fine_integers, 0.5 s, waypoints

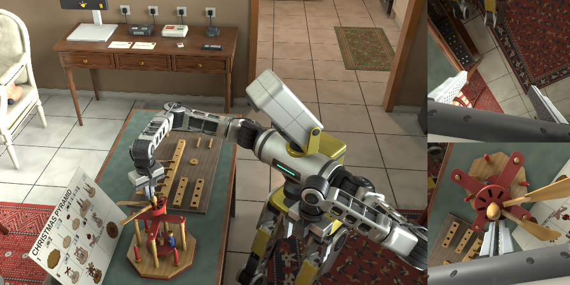R 459 -314 1066, 0 -1 -100, 99 -11 0, 5. L 311 230 1150, 0 0 -100, 0 100 0, 110. Base. Camera 1022 627 2097, -54 -59 -60, -72 69 -2
45908,-31401,106565,23395,20886,-134,475,31056,22974,115023,-5,31415,-4,11000,0,0,0

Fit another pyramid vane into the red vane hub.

45925,-31395,106538,23392,20882,-146,1975,31068,22972,115015,-5,31417,-3,11000,-2,-3,-4
